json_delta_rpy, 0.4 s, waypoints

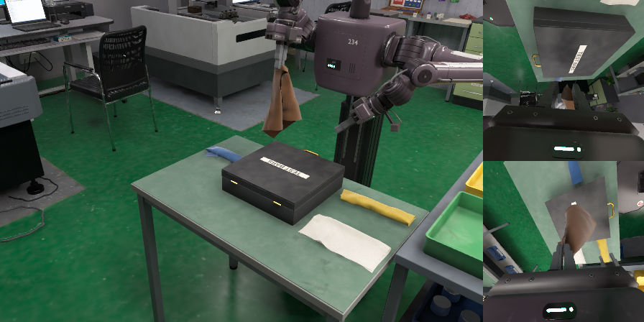R 480 -32 441, 25 7 -96, -94 25 -23, 2. L 387 167 256, 19 -68 -71, 98 8 18, 35. Base. Camera 1510 734 797, -65 -58 -48, -67 74 1

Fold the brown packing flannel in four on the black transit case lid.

{"right": {"position": {"x": 2.7, "y": -2.5, "z": -1.2}, "rotation": {"roll": 0.1, "pitch": 0.2, "yaw": 0.0}, "grip": 0.00}, "left": {"position": {"x": 2.3, "y": -2.0, "z": -0.5}, "rotation": {"roll": 0.1, "pitch": 0.1, "yaw": 0.0}}}
